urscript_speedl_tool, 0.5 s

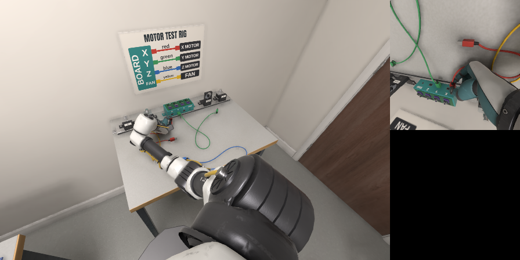R -119 582 645, 29 11 95, 3 99 -12, 1, tips 15 36 124, 16 59 125, 7 45 64, -10 43 57, -22 42 52. Base. Head -58 45. Camera 632, 2 72 70, 100 -3 0

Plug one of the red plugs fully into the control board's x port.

speedl(in_tool([0.026, 0.016, 0.051, 0.03, -0.15, 0.11]), a=5)
rq_move(255)
set_thumb([0.000, 0.000, 0.000])
set_index([0.000, 0.000, 0.000])
set_middle([0.000, 0.000, 0.000])
set_ring([0.000, 0.000, 0.000])
set_little([0.000, 0.000, 0.000])
set_base([0.000, 0.000, 0.000])
set_head([0.00, 0.00])
